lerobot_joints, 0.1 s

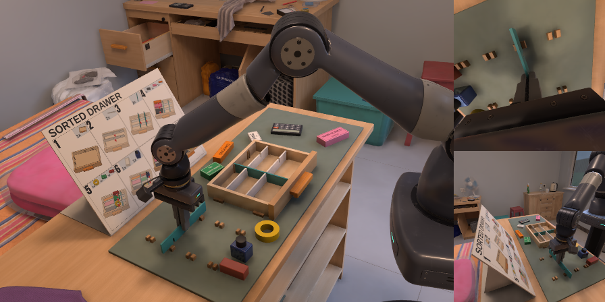R joints -7 67 57 0 56 -65, 642 75 42, 0 -1 -100, 96 -29 0, 3. Torso joints 512. Base. Camera 284 801 741, 26 -81 -53, -96 -26 -7
{"j1.pos": -7.4, "j2.pos": 66.8, "j3.pos": 57.0, "j4.pos": -0.4, "j5.pos": 55.9, "j6.pos": -65.4, "grip.pos": 3, "t1.pos": 512.1, "forward.pos": 0.0, "left.pos": 0.0, "turn_left.pos": 0.0}

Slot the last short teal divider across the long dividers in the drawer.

{"j1.pos": -7.4, "j2.pos": 64.2, "j3.pos": 57.5, "j4.pos": -0.3, "j5.pos": 58.0, "j6.pos": -65.4, "grip.pos": 0, "t1.pos": 512.2, "forward.pos": -0.2, "left.pos": 0.0, "turn_left.pos": 0.0}
